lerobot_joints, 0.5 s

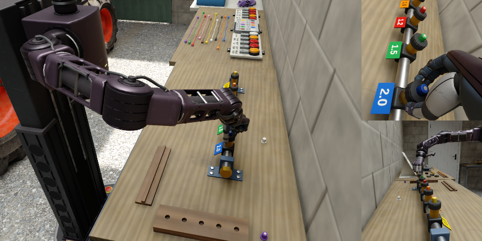R joints 92 33 -111 84 112 -37 -29, 550 -46 950, 0 0 -100, 38 93 0, 30, tips 13 16 104, 20 60 105, 5 59 106, -8 34 56, -18 33 50. Torso joints 701. Base. Camera 532 -716 1495, -16 78 -60, 98 21 0
{"j1.pos": 92.3, "j2.pos": 33.4, "j3.pos": -110.7, "j4.pos": 84.3, "j5.pos": 112.0, "j6.pos": -36.8, "j7.pos": -28.9, "grip.pos": 38, "thumb_x.pos": 12.8, "thumb_y.pos": 16.3, "thumb_z.pos": 104.4, "index_x.pos": 19.8, "index_y.pos": 59.8, "index_z.pos": 105.3, "middle_x.pos": 4.9, "middle_y.pos": 58.9, "middle_z.pos": 106.0, "ring_x.pos": -7.9, "ring_y.pos": 34.1, "ring_z.pos": 55.6, "little_x.pos": -17.8, "little_y.pos": 33.0, "little_z.pos": 50.3, "t1.pos": 700.8, "forward.pos": 0.0, "left.pos": 0.0, "turn_left.pos": 0.0}

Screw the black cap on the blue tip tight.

{"j1.pos": 101.1, "j2.pos": 31.3, "j3.pos": -123.7, "j4.pos": 98.1, "j5.pos": 65.6, "j6.pos": -31.6, "j7.pos": 48.9, "grip.pos": 16, "thumb_x.pos": 13.7, "thumb_y.pos": 29.5, "thumb_z.pos": 102.5, "index_x.pos": 19.1, "index_y.pos": 53.5, "index_z.pos": 104.1, "middle_x.pos": 5.0, "middle_y.pos": 51.1, "middle_z.pos": 103.4, "ring_x.pos": -8.9, "ring_y.pos": 34.1, "ring_z.pos": 51.3, "little_x.pos": -16.9, "little_y.pos": 33.0, "little_z.pos": 47.4, "t1.pos": 702.2, "forward.pos": 0.1, "left.pos": -0.1, "turn_left.pos": 0.0}
